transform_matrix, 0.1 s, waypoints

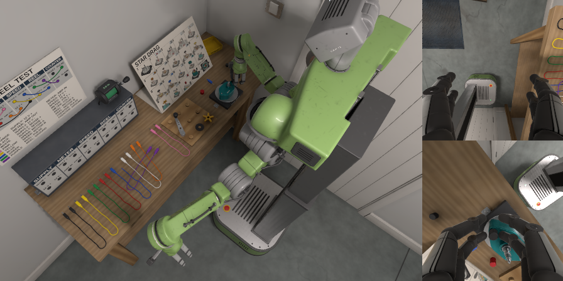R 453 -273 83, 1 -1 -100, -77 64 -1, 20, tips 18 -18 146, 18 18 146, -18 19 146, -18 -19 146. L 151 567 190, 1 -1 -100, 100 0 1, 126, tips 18 74 147, 18 -74 147, -18 -74 147, -18 74 147. Base. Camera -26 639 1309, 26 -39 -88, -79 -62 4
right matrix: -0.641 -0.768 0.006 0.453 -0.768 0.641 -0.006 -0.273 0.001 -0.008 -1.000 0.083; gripper: 0.020; thumb: 0.018 -0.018 0.146; index: 0.018 0.018 0.146; middle: -0.018 0.019 0.146; ring: -0.018 -0.019 0.146
left matrix: -0.002 1.000 0.008 0.151 1.000 0.002 -0.006 0.567 -0.006 0.008 -1.000 0.190; gripper: 0.126; thumb: 0.018 0.074 0.147; index: 0.018 -0.074 0.147; middle: -0.018 -0.074 0.147; ring: -0.018 0.074 0.147
base: 0.000 0.000 0.000

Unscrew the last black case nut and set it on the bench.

right matrix: -0.897 -0.442 0.003 0.449 -0.442 0.897 -0.003 -0.267 -0.002 -0.005 -1.000 0.083; gripper: 0.010; thumb: 0.018 -0.013 0.146; index: 0.018 0.013 0.146; middle: -0.018 0.015 0.146; ring: -0.018 -0.013 0.146
left matrix: 0.008 1.000 -0.001 0.151 1.000 -0.008 -0.002 0.567 -0.002 -0.001 -1.000 0.190
base: 0.001 0.000 0.000
